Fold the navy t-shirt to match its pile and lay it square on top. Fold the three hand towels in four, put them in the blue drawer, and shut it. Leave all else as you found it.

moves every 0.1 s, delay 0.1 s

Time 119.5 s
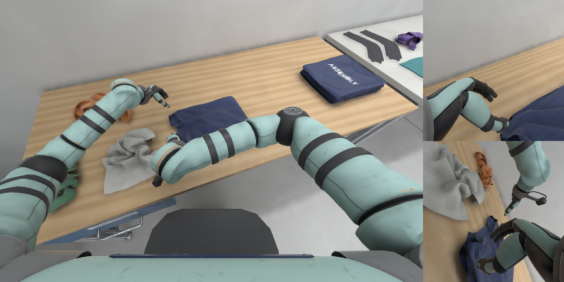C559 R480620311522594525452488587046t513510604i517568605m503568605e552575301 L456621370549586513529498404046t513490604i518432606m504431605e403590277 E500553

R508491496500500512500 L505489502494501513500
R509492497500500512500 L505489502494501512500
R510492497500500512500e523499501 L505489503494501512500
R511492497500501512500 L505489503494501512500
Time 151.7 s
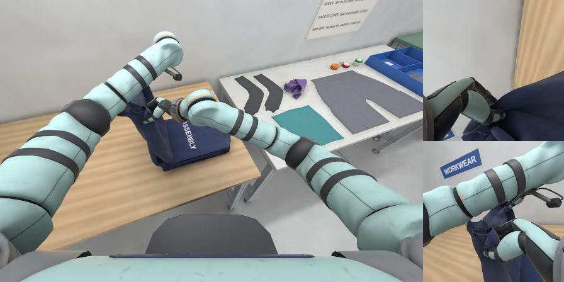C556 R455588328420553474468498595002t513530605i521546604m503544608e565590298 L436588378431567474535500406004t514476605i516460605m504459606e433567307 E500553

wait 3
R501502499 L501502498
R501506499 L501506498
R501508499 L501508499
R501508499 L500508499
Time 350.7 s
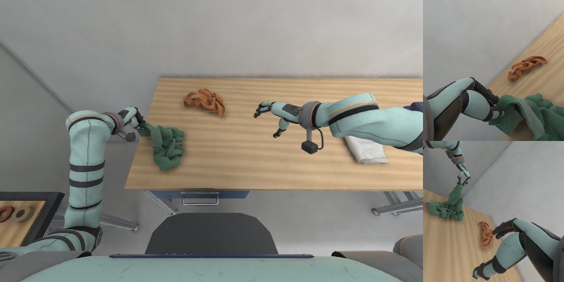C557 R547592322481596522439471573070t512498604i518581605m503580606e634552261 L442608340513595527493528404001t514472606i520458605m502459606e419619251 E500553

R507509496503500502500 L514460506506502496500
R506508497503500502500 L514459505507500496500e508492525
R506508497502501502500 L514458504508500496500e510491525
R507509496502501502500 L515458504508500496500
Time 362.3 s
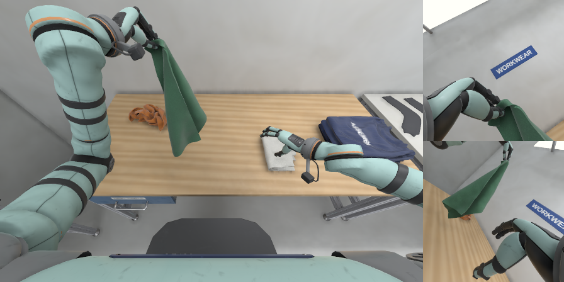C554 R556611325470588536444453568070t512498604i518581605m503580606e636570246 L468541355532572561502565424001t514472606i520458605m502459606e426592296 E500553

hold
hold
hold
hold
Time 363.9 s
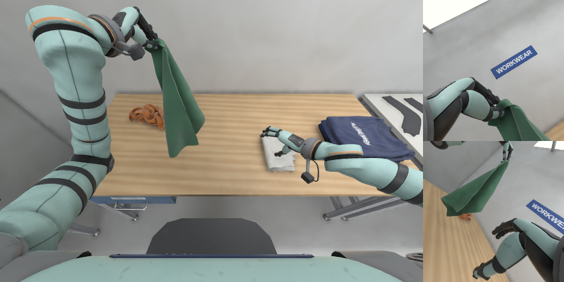C554 R556611325470588536444453568070t512498604i518581605m503580606e636570246 L468541355533572561502565424001t514472606i520458605m502459606e426592296 E500553

hold
hold
hold
hold
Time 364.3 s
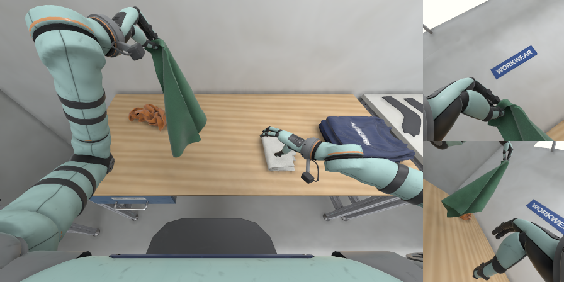C554 R556611325470588536444453568070t512498604i518581605m503580606e636570246 L468541355532572561502565424001t514472606i520458605m502459606e426592296 E500553

hold
hold
hold
hold
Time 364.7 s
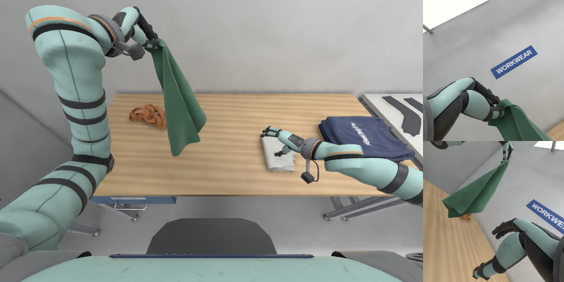C554 R556611325470588536444453568070t512498604i518581605m503580606e636570246 L468541355533572561502565424001t514472606i520458605m502459606e426592296 E500553

hold
hold
hold
hold
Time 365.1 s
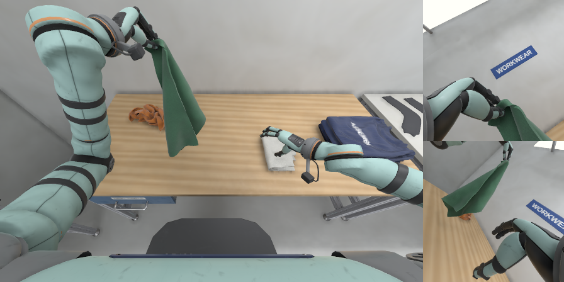C554 R556611325470588536444453568070t512498604i518581605m503580606e636570246 L468541355533572561502565424001t514472606i520458605m502459606e426592296 E500553

hold
hold
hold
hold
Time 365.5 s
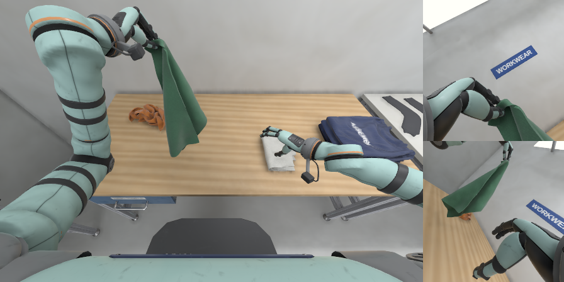C554 R556611325470588536444453568070t512498604i518581605m503580606e636570246 L468541355533572561502565424001t514472606i520458605m502459606e426592296 E500553

hold
hold
hold
hold
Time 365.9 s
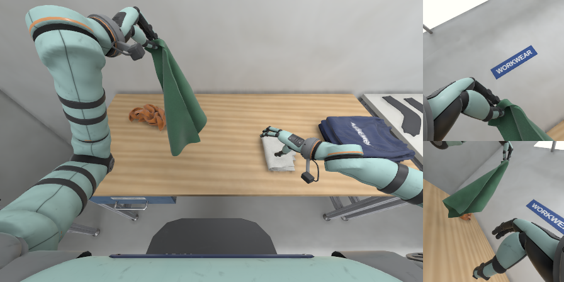C554 R556611325470588536444453568070t512498604i518581605m503580606e636570246 L468541355533572561502565424001t514472606i520458605m502459606e426592296 E500553

hold
hold
hold
hold
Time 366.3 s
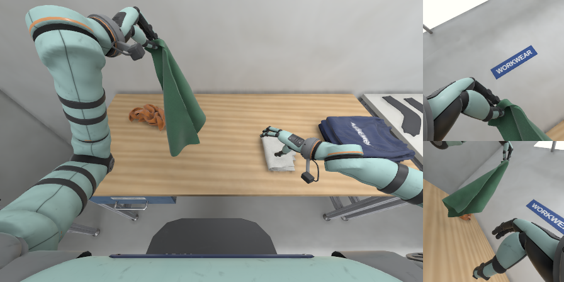C554 R556611325470588536444453568070t512498604i518581605m503580606e636570246 L468541355533572561502565424001t514472606i520458605m502459606e426592296 E500553

hold
hold
hold
hold
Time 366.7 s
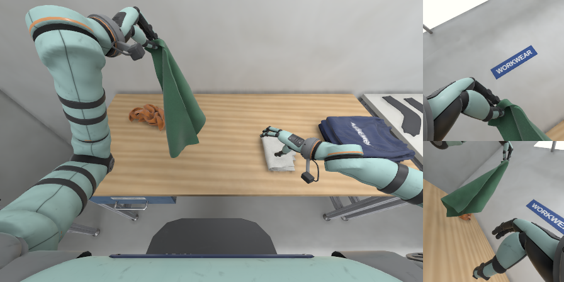C554 R556611325470588536444453568070t512498604i518581605m503580606e636570246 L468541355533572561502565424001t514472606i520458605m502459606e426592296 E500553

hold
hold
hold
hold
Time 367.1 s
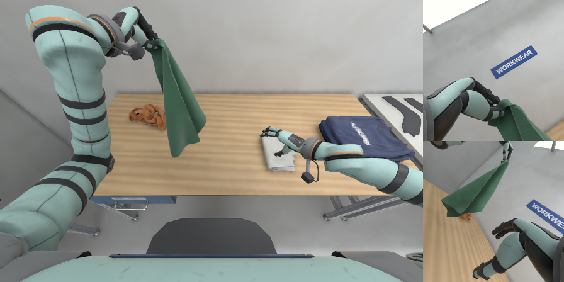C554 R556611325470588536444453568070t512498604i518581605m503580606e636570246 L468541355533572561502565424001t514472606i520458605m502459606e426592296 E500553

hold
hold
hold
hold
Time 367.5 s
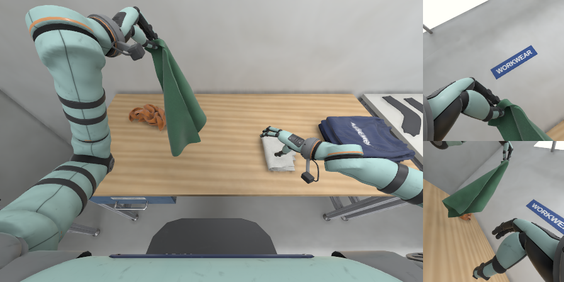C554 R556611325470588536444453568070t512498604i518581605m503580606e636570246 L468541355533572561502565424001t514472606i520458605m502459606e426592296 E500553

hold
hold
hold
hold
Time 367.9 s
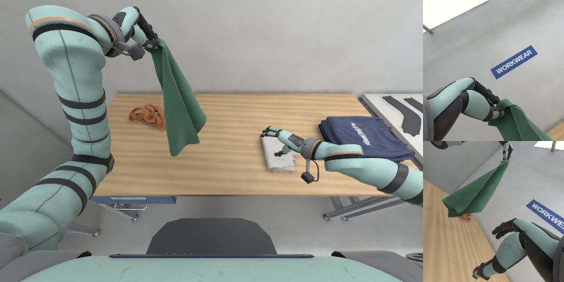C554 R556611325470588536444453568070t512498604i518581605m503580606e636570246 L468541355533572561502565424001t514472606i520458605m502459606e426592296 E500553

hold
hold
hold
hold
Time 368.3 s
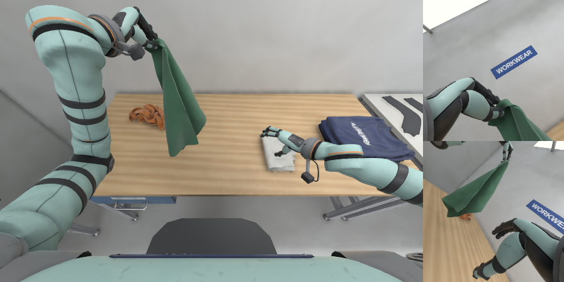C554 R556611325470588536444453568070t512498604i518581605m503580606e636570246 L468541355533572561502565424001t514472606i520458605m502459606e426592296 E500553

hold
hold
hold
hold
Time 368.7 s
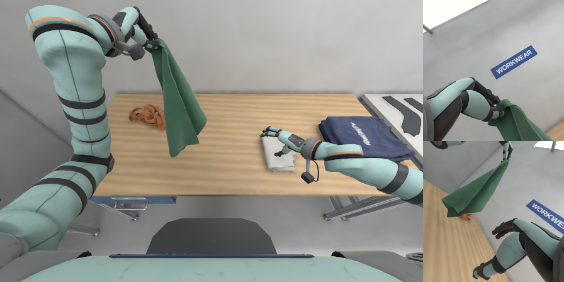C554 R556611325470588536444453568070t512498604i518581605m503580606e636570246 L468541355533572561502565424001t514472606i520458605m502459606e426592296 E500553

hold
hold
hold
hold
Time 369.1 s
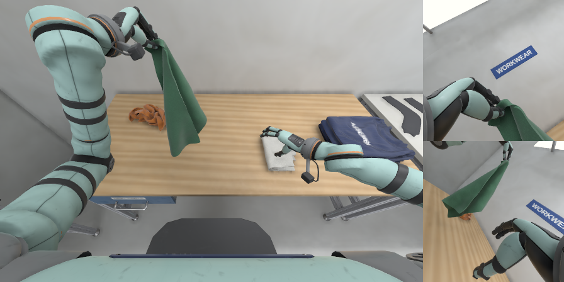C554 R556611325470588536444453568070t512498604i518581605m503580606e636570246 L468541355533572561502565424001t514472606i520458605m502459606e426592296 E500553

hold
hold
hold
hold
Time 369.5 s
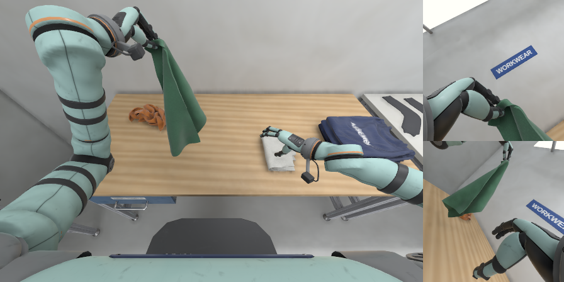C554 R556611325470588536444453568070t512498604i518581605m503580606e636570246 L468541355532572561502565424001t514472606i520458605m502459606e426592296 E500553

hold
hold
hold
hold
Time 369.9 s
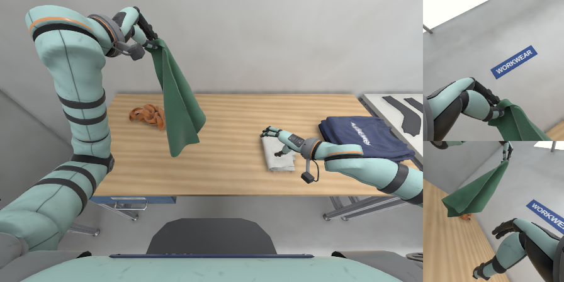C554 R556611325470588536444453568070t512498604i518581605m503580606e636570246 L468541355533572561502565424001t514472606i520458605m502459606e426592296 E500553

hold
hold
hold
R497500500498501503500t500505500i500494500m500495500
R495502502496502506500m500490500
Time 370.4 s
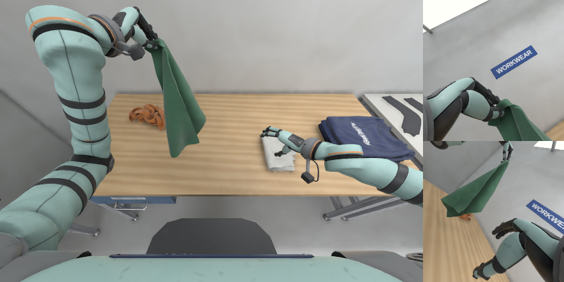C554 R556612325469588536444453568070t512498604i518581605m503580606e636570246 L468541355533572561502565424001t514472606i520458605m502459606e426592296 E500553

R492504504495504509500t500505500i500495500m500495500
R489506505493505512500t500505500i500495500m500495500
R488507506492505514500t500505500i500495500
R488506506492505514500t500501500i500499500m500499500
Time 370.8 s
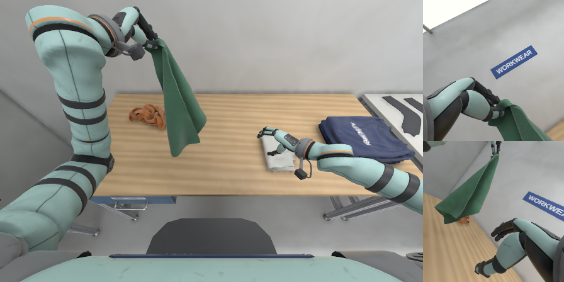C554 R552614327458586530456452576056t513505605i518573605m503573606e634577247 L468541355532572561502565424001t514472606i520458605m502459606e426592296 E500553

R487506506492505513500t500505500i500497500m500497499
R486506506492505513500t500502500i500499500m500499500
R485506506492505514500t500504500i500497500m500499500
R485506506492505514500t501500500i501500500
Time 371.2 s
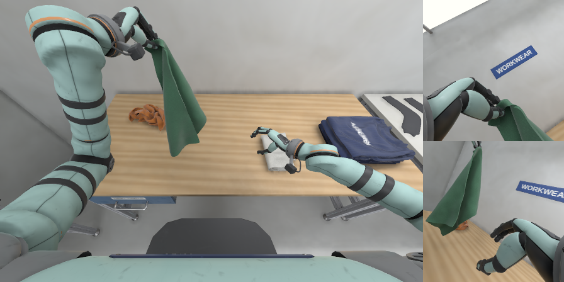C554 R545617330442578523472454585050t513508605i518570605m504570605e630586249 L468541355532572561502565424001t514472606i520458605m502459606e426592296 E500553

R485507507492505513500t500499500i500501500
R485507507492505513500t500499500i500501500
R484506506492505513500
R483506506492505513500
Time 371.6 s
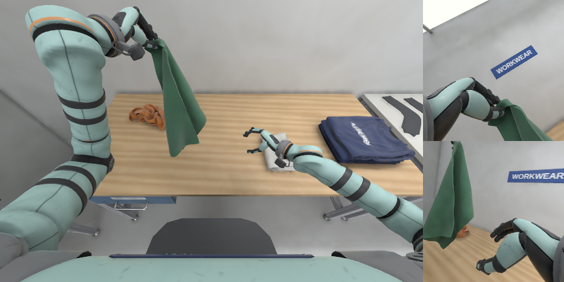C554 R538621333428567518487462591050t513508605i518571605m504570605e623596250 L468541355532572561502565424001t514472606i520458605m502459606e426592296 E500553

R483507507492504514500
R483507507492503514500
R482506507492501514500
R481506508492499514500
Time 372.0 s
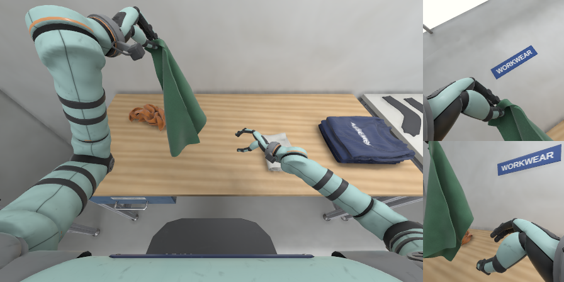C554 R530624337416553514499472596050t513508605i518571605m504570605e616604252 L468541355532572561502565424001t514472606i520458605m502459606e426592296 E500553

R481507508492498514500
R480507508492498514500
R479506508492498514500
R478506508492498514500
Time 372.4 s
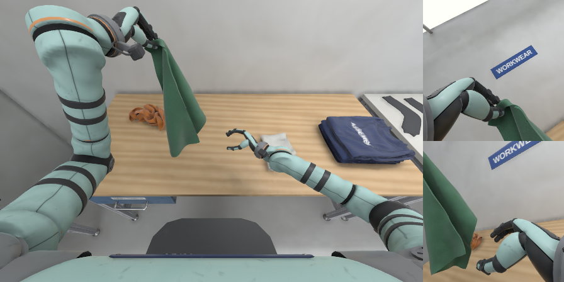C554 R521627341406534506501485599050t513508605i518571605m504570605e613602262 L468541355532572561502565424001t514472606i520458605m502459606e426592296 E500553

R478507509492499513500
R478507509492499513500
R482505506494498511500
R487502504496499507500
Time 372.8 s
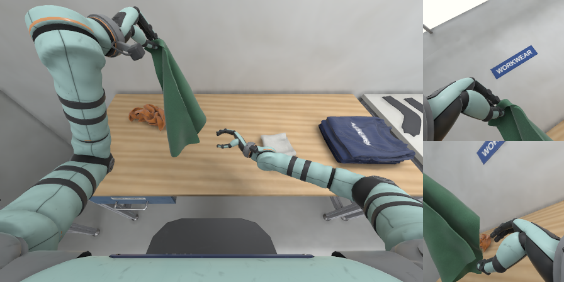C554 R511630345401514501500497600050t513508605i518571605m504570605e606598276 L468541355532572561502565424001t514472606i520458605m502459606e426592296 E500553

R493500501498500503500
R498499499499500501500
hold
hold
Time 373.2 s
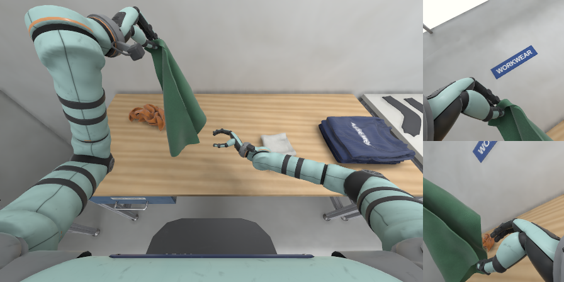C554 R509630345400509500500500600050t513508605i518571605m504570605e603597280 L468541355533572561502565424001t514472606i520458605m502459606e426592296 E500553

hold
hold
hold
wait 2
R496499499
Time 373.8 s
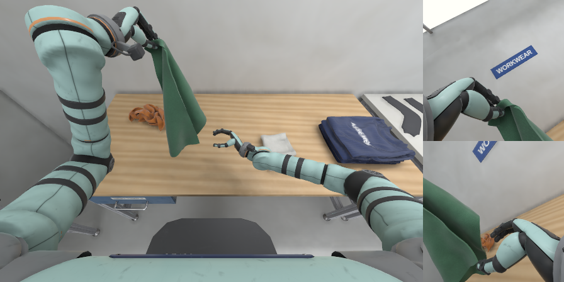C554 R509630345400509500500500600050t513508605i518571605m504570605e603597280 L468541355533572561502565424001t514472606i520458605m502459606e426592296 E500553

R491499499
R486500499
R483500499
R481500499
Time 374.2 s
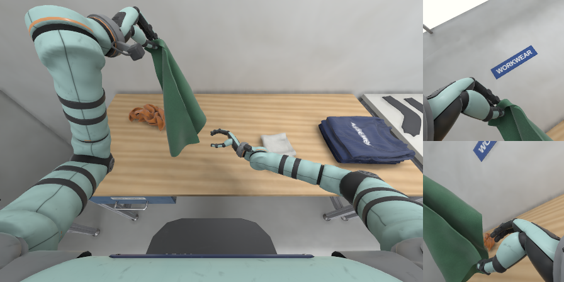C554 R505631346400509500500500600050t513508605i518571605m504570605e600599280 L468541355533572561502565424001t514472606i520458605m502459606e426592296 E500553

R481500499
R481500499
R481500499
R481501498
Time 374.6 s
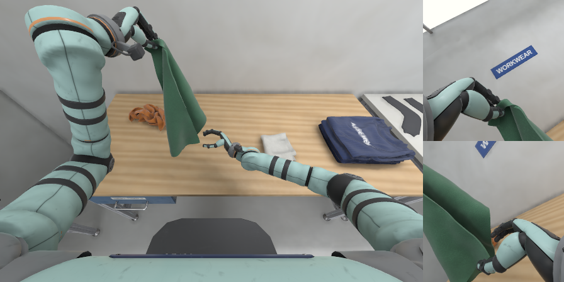C554 R497631346400509500500500600050t513508605i518571605m504570605e594603280 L468541355533572561502565424001t514472606i520458605m502459606e426592296 E500553

R481501499
R481500499
R482500499
R485499499
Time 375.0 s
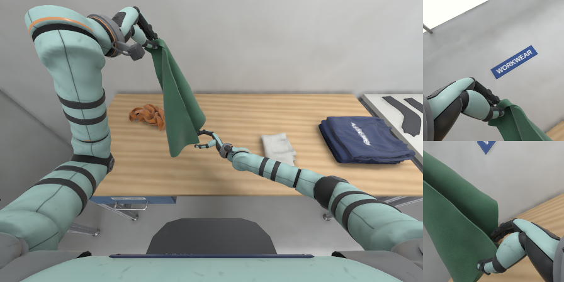C554 R489632346400509500500500600050t513508605i518571605m504570605e587607280 L468541355533572561502565424001t514472606i520458605m502459606e426592296 E500553

R490499499
R495499499
hold
hold
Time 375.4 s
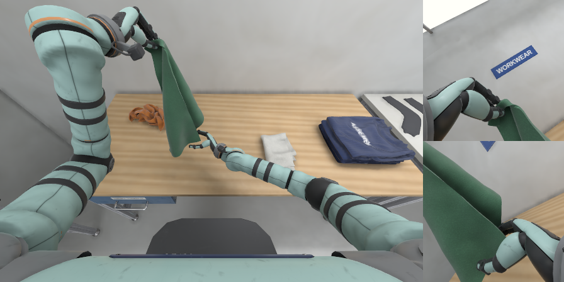C554 R484633346400509500500500600050t513508605i518571605m504570605e582609280 L468541355533572561502565424001t514472606i520458605m502459606e426592296 E500553

hold
hold
hold
hold
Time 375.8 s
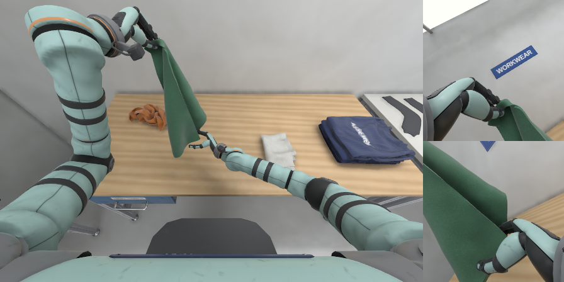C554 R484633346400509500500500600050t513508605i518571605m504570605e582609280 L468541355533572561502565424001t514472606i520458605m502459606e426592296 E500553

hold
hold
hold
hold
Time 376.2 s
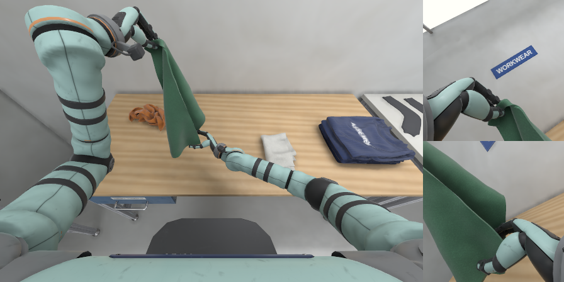C554 R484633346400509500500500600050t513508605i518571605m504570605e582609280 L468541355533572561502565424001t514472606i520458605m502459606e426592296 E500553

hold
hold
hold
hold
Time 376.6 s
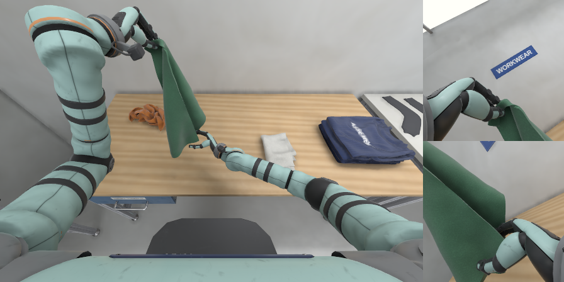C554 R484633346400509500500500600050t513508605i518571605m504570605e582609280 L468541355533572561502565424001t514472606i520458605m502459606e426592296 E500553

hold
hold
hold
hold
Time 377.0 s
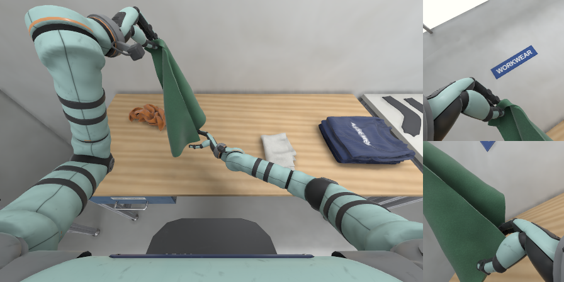C554 R484633346400509500500500600050t513508605i518571605m504570605e582609280 L468541355533572561502565424001t514472606i520458605m502459606e426592296 E500553

hold
hold
hold
hold
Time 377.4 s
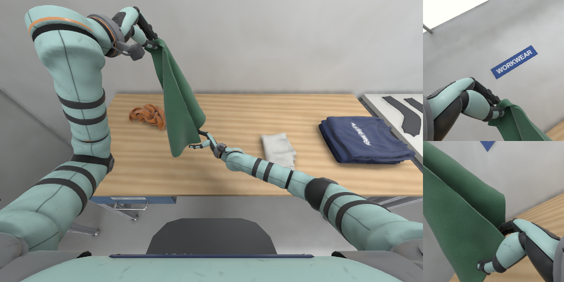C554 R484633346400509500500500600050t513508605i518571605m504570605e582609280 L468541355533572561502565424001t514472606i520458605m502459606e426592296 E500553

hold
hold
hold
hold
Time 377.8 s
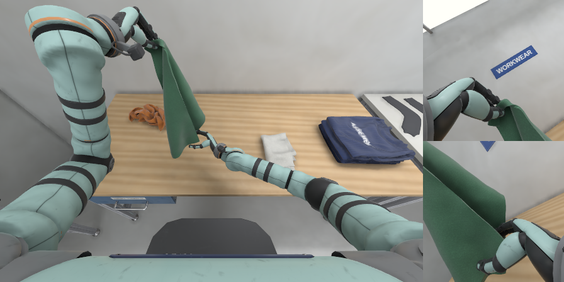C554 R484633346400509500500500600050t513508605i518571605m504570605e582609280 L468541355533572561502565424001t514472606i520458605m502459606e426592296 E500553

hold
hold
hold
hold
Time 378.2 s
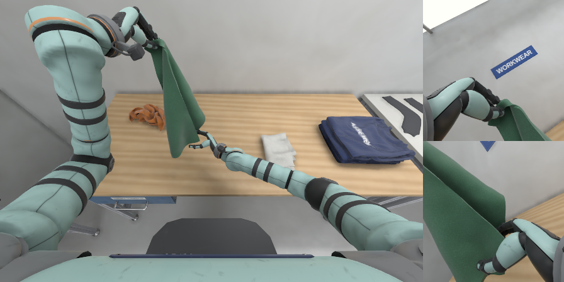C554 R484633346400509500500500600050t513508605i518571605m504570605e582609280 L468541355533572561502565424001t514472606i520458605m502459606e426592296 E500553

hold
hold
hold
hold
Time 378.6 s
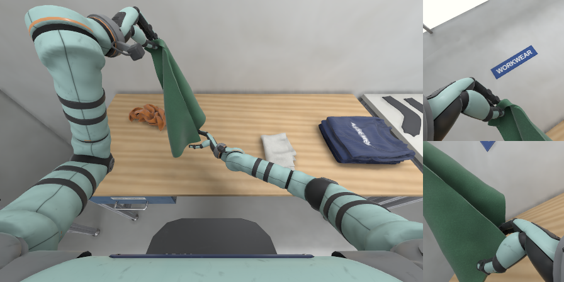C554 R484633346400509500500500600050t513508605i518571605m504570605e582609280 L468541355533572561502565424001t514472606i520458605m502459606e426592296 E500553

hold
hold
hold
hold
hold
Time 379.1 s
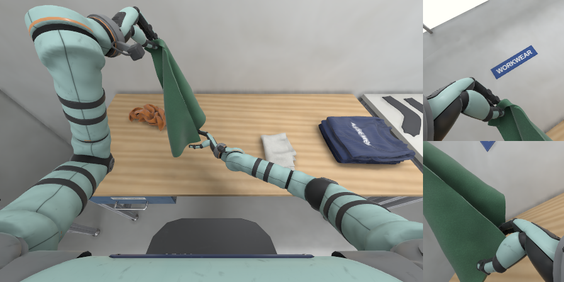C554 R484633346400509500500500600050t513508605i518571605m504570605e582609280 L468541355533572561502565424001t514472606i520458605m502459606e426592296 E500553

hold
hold
hold
hold
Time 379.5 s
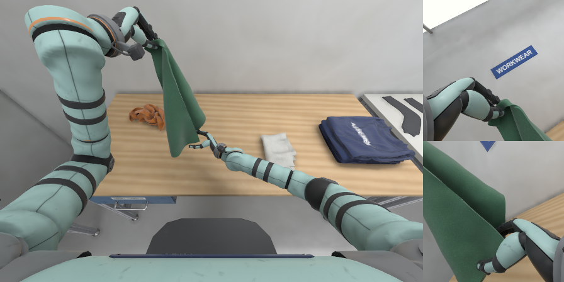C554 R484633346400509500500500600050t513508605i518571605m504570605e582609280 L468541355533572561502565424001t514472606i520458605m502459606e426592296 E500553

hold
Rt500503500i500496500m500497500
Rt500505500i500495500m500495500
Ri500495500m500495500
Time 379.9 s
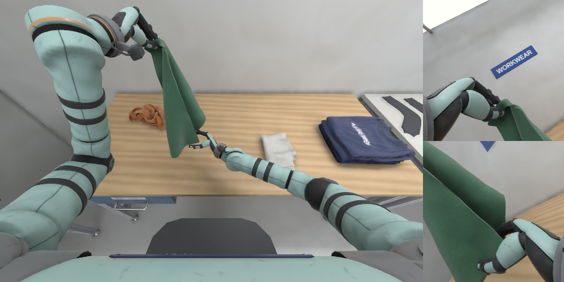C554 R484633346400509500500500600047t513509605i518569605m504569605e582609280 L468541355533572561502565424001t514472606i520458605m502459606e426592296 E500553

Rt500504500i500495500m500495500
Rt500504500i500495500m500495500
Rt500504500i500495500m500495500
Rt500504500i500495500m500495500
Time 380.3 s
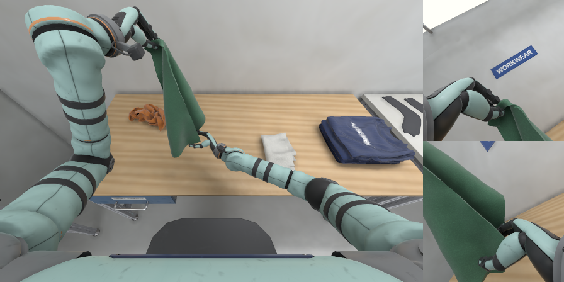C554 R484633346400509500500500600036t513514605i518563605m504563605e582609280 L468541355533572561502565424001t514472606i520458605m502459606e426592296 E500553

Rt500504500i500495500m500495500
Rt500504500i500495500m500495500
Rt500505500i500495500m500495500
Rt500505500i500495500m500495500
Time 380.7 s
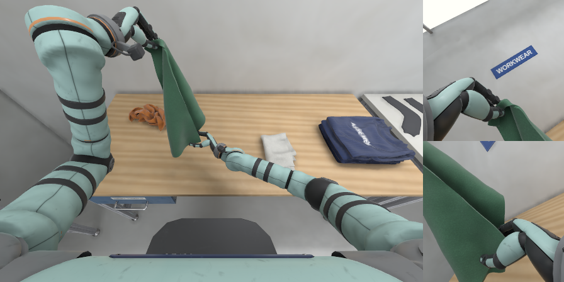C554 R484633346400509500500500600025t513519605i518557605m504557605e582609280 L468541355533572561502565424001t514472606i520458605m502459606e426592296 E500553

Rt500505500i500495500m500495500
Rt500505500i500495500m500495500
Rt500505500i500495500m500495500
Rt499505500i500495500m500494500
